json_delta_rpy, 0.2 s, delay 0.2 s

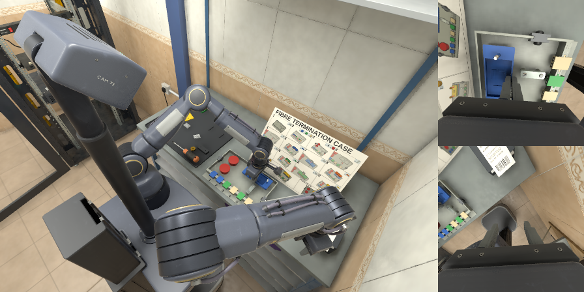R 242 -401 253, 0 0 -100, -50 -86 -1, 56. L 443 -122 41, -1 0 -100, -100 -3 1, 2. Base. Camera -74 -364 902, 48 44 -76, 69 -72 2

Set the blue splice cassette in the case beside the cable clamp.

{"left": {"position": {"x": 0.0, "y": 0.0, "z": -4.2}, "grip": 0.00}}
